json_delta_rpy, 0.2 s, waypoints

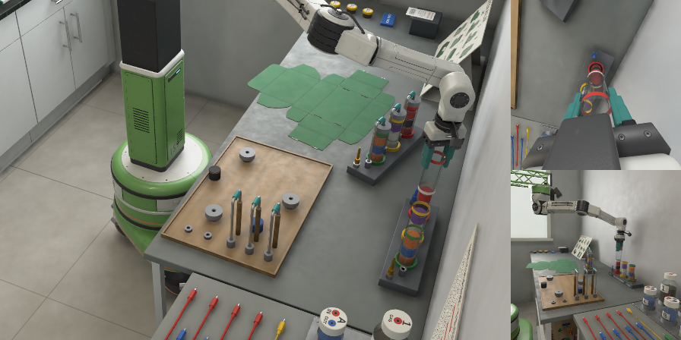R 921 -261 1036, -1 0 -100, 83 55 -1, 46. Base. Camera 932 -1696 2121, -26 71 -65, 92 38 6

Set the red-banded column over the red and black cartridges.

{"arm": {"position": {"x": 0.5, "y": -0.1, "z": -21.5}, "grip": 0.44}, "base": {"forward": 0.1, "left": -0.1, "turn_left": 0.0}}
